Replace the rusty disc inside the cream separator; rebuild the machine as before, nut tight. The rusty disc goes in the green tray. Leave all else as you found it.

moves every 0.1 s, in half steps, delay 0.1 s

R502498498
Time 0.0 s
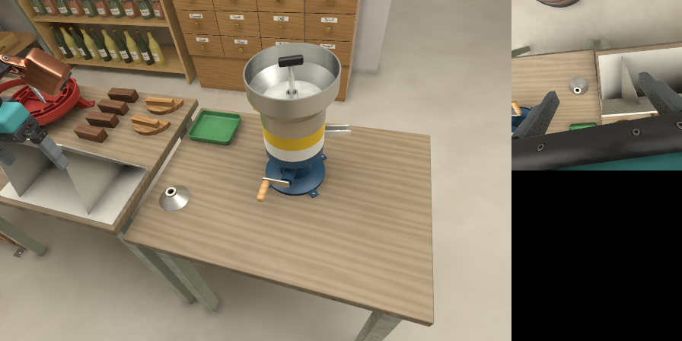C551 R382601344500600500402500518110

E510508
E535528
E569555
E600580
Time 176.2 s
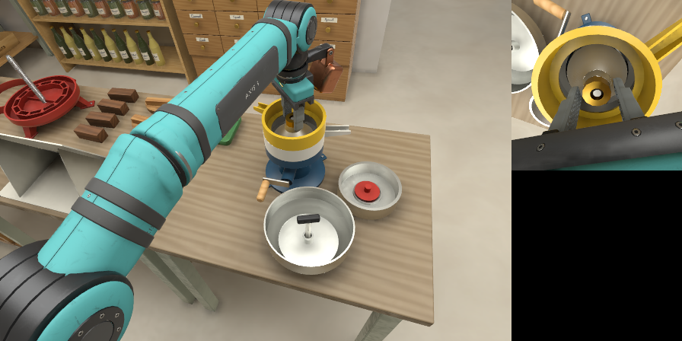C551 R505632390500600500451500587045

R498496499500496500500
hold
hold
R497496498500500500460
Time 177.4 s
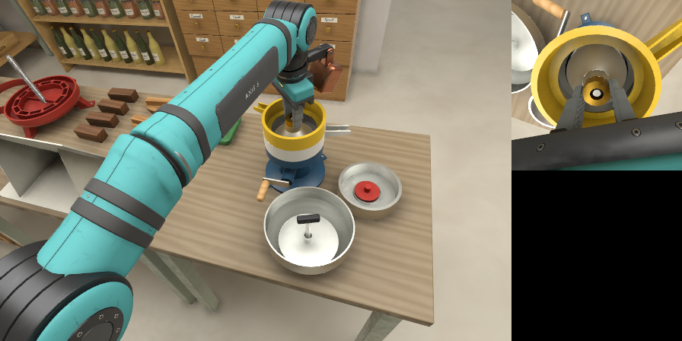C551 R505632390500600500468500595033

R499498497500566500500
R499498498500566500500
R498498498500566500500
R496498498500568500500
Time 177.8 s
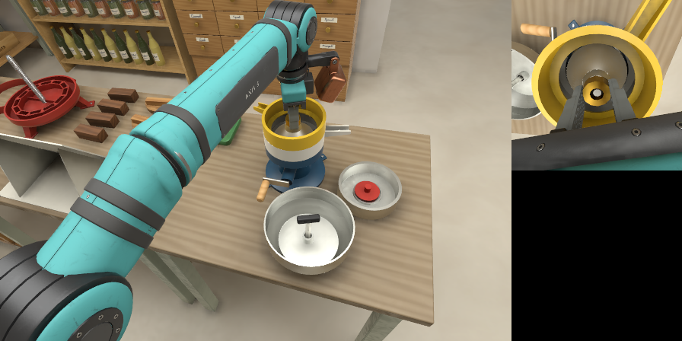C551 R505632390500600500506500600033

R496498498500568500500
R498498498500566500500
R498498499500566500500
R497498499500566500500
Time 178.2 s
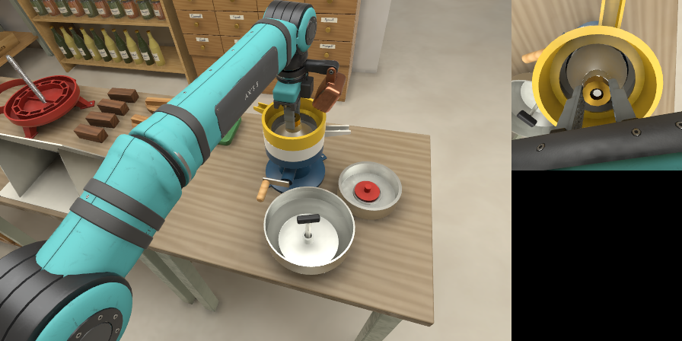C551 R505632390500600500544500590033

R497498499500568500500
R497498499500566500500
R499498498500566500500
R497498497500566500500
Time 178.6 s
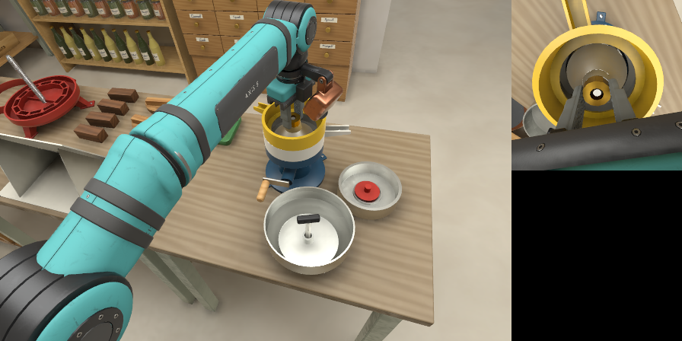C551 R505632390500600500575500566033

R497498497500568500500
R497498498500568500500
R498498499500566500500
R498498499500566500500
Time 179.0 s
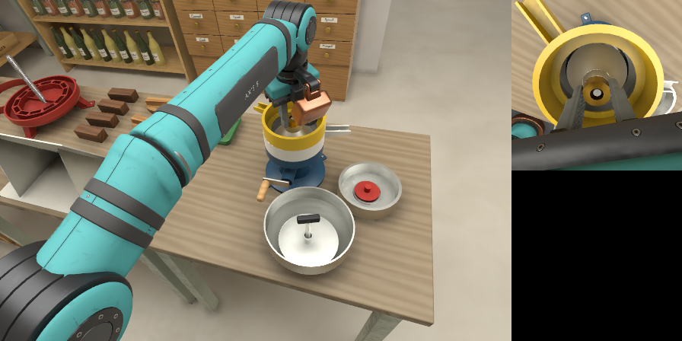C551 R505632390500600500595500532033

R499498497500566500500
R499500498500566500500
R498500498500566500500
R498500498500562500500
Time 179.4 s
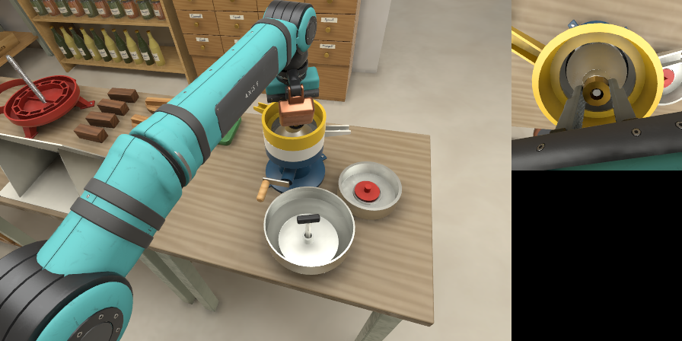C551 R505632390500600500599500489033

R498500498500544500500
hold
hold
hold
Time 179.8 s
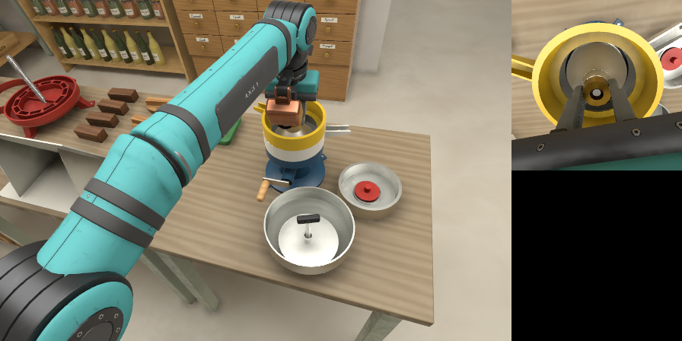C551 R505632390500600500597500474033

hold
R498496499500500500500
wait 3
R498496499500500500512
hold
hold
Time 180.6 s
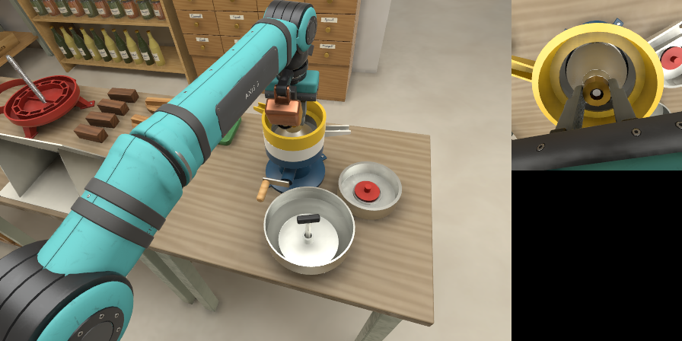C551 R505632390500600500597500474045

hold
R498498499500496500500
R498498499502476499500
R498500499502450499500
R497498497500418500500
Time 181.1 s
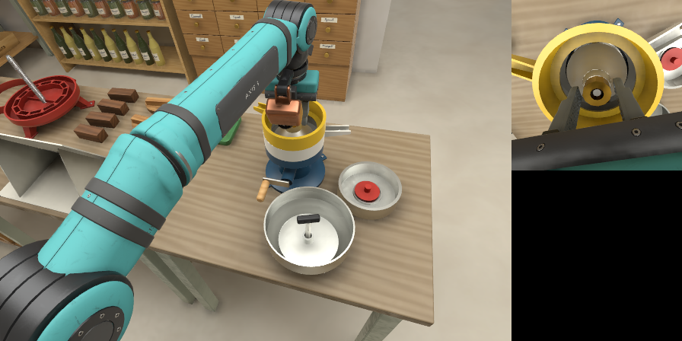C551 R505632390500600500598500481045

R498498498500394500500
R498498498500378498500
R498498498500372498500
R499496497501370498500
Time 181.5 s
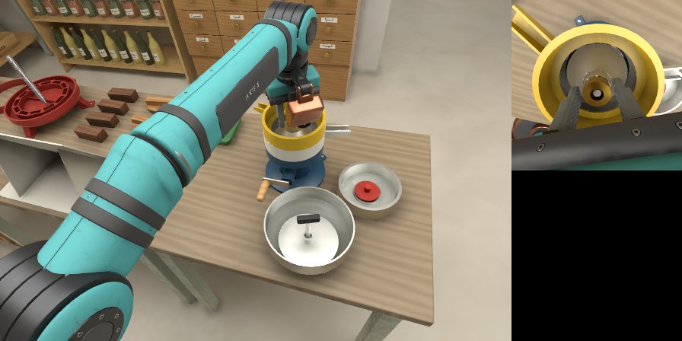C551 R505633390500600500587500549045

R498496499500370500500
R498496499500368500500
R497498500500368500500
R496496497500368500500
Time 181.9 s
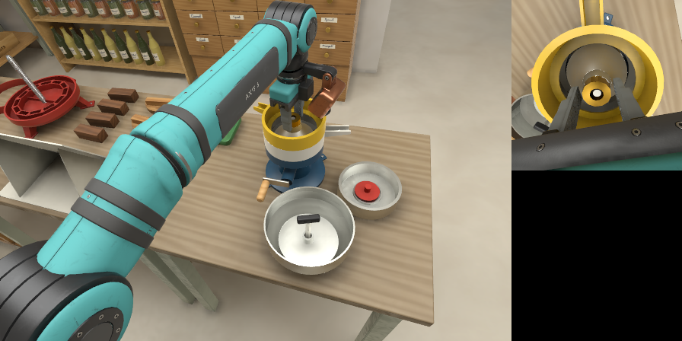C551 R505632390500600500538500593045

R498496499500372500500
R498496498500386498500
R498498498500406498500
R497498497500438500500
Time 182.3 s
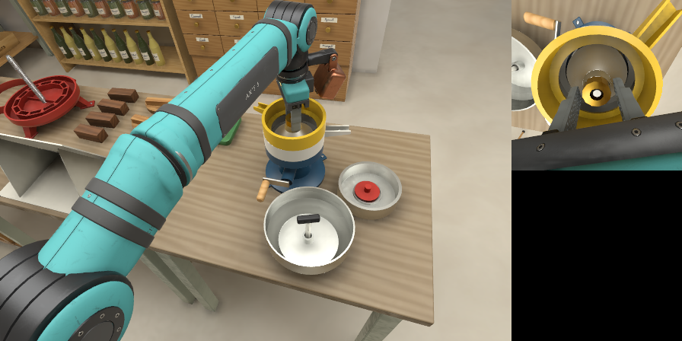C551 R505632390500600500468500595045

hold
hold
R498496499
hold
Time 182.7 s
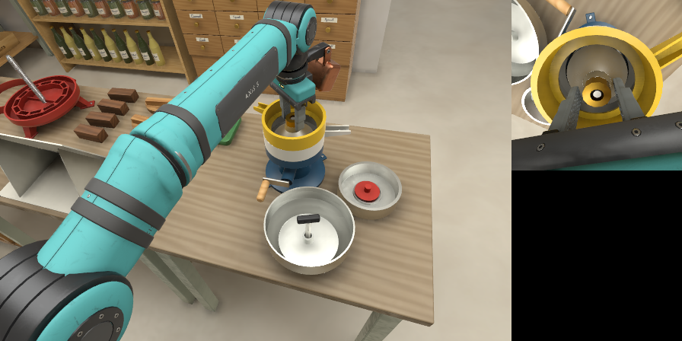C551 R505632390500600500449500586045

hold
R498498499501500498460
R498498499501500498460
R498496499500500500461
hold
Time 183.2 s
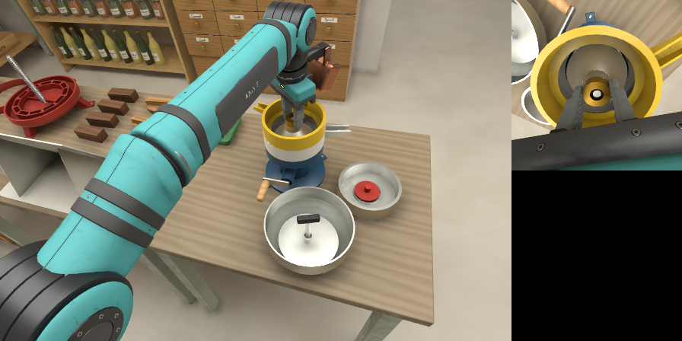C551 R505632390500600500449500586033

R497496498500510500500
R497496498501530498500
R497496498501550498500
R499498497502562501500
